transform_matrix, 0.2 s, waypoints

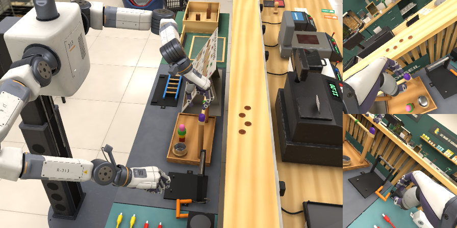R 485 -367 975, 28 18 -94, 89 32 33, 25, tips 15 27 124, 24 67 125, 7 67 125, -10 40 66, -22 39 59. L 586 -56 1090, -4 -13 -99, -100 2 3, 32, tips 14 -23 125, 24 -70 126, 6 -70 126, -10 -40 62, -21 -40 58. Camera 659 -1074 1887, -13 76 -64, 99 15 -2
right matrix: -0.356 0.891 0.281 0.485 0.932 0.317 0.177 -0.367 0.069 0.325 -0.943 0.975; gripper: 0.025; thumb: 0.015 0.027 0.124; index: 0.024 0.067 0.125; middle: 0.007 0.067 0.125; ring: -0.010 0.040 0.066; little: -0.022 0.039 0.059
left matrix: -0.014 -0.999 -0.037 0.586 -0.992 0.019 -0.125 -0.056 0.126 0.035 -0.991 1.090; gripper: 0.032; thumb: 0.014 -0.023 0.125; index: 0.024 -0.070 0.126; middle: 0.006 -0.070 0.126; ring: -0.010 -0.040 0.062; little: -0.021 -0.040 0.058

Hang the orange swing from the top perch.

right matrix: -0.239 0.957 0.167 0.514 0.968 0.222 0.114 -0.349 0.072 0.189 -0.979 0.925; little: -0.021 0.039 0.060
left matrix: -0.004 -0.989 -0.146 0.565 -0.930 0.057 -0.362 -0.041 0.366 0.134 -0.921 1.093; thumb: 0.015 -0.023 0.125; ring: -0.010 -0.040 0.064; little: -0.021 -0.039 0.059
